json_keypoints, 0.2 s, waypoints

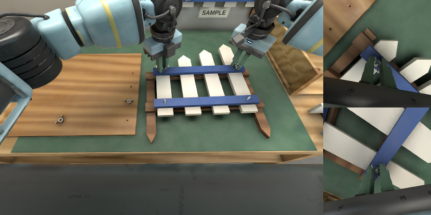R 594 -274 870, 0 0 -100, 67 74 0, 13. L 581 -2 870, 0 0 -100, 59 -81 0, 13. Base. Head 0 60. Camera 196 0 1247, 50 0 -87, 0 -100 0
{"right": {"points": [593.7, -273.4, 990.4, 582.9, -285.8, 870.4, 605.2, -261.3, 870.4]}, "left": {"points": [580.4, -3.0, 990.2, 590.5, -15.9, 870.1, 571.1, 10.9, 870.2]}, "base": [0.0, 0.0, 0.000], "head": [0.001, 1.049]}

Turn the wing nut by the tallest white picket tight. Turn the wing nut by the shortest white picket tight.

{"right": {"points": [593.9, -273.0, 990.6, 584.2, -272.4, 870.6, 604.2, -273.5, 870.6]}, "left": {"points": [579.7, -2.7, 990.6, 577.8, -12.4, 870.6, 583.0, 6.9, 870.6]}, "base": [-0.4, -0.3, 0.000]}
